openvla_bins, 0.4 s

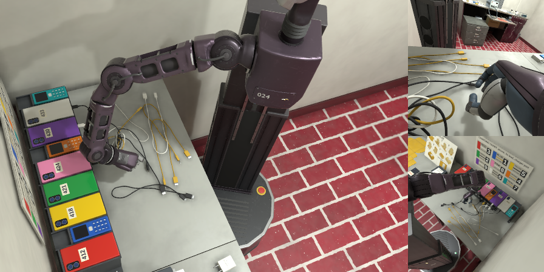R -251 77 1554, -2 13 99, 97 25 -1, 6, tips 15 26 90, 15 53 91, 6 36 62, -8 34 55, -18 33 50. Base. Camera 1450, 12 -52 -84

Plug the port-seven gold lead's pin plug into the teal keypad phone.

128 128 128 128 128 128 20 128 128 128 128 128 128 128 128 128 128 128 128 128 128 128 127 128 79
